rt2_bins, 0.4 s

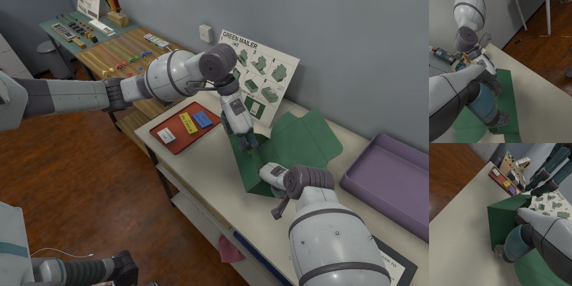R 652 -136 55, 22 -3 -97, 8 100 -1, 2, tips 24 46 151, 29 73 153, 3 64 152. L 625 29 190, 14 17 -98, 5 98 17, 55, tips 22 -20 153, 30 -95 155, 6 -95 154. Base. Camera 295 -381 778, 33 57 -75, 81 -58 -7

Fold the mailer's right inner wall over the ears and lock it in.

0 114 131 125 123 58 132 255 127 128 128 128 127 128 128 128 128 117 123 127 132 129 129 155 128 125 128 128 130 128 128 130 128 128 128 128
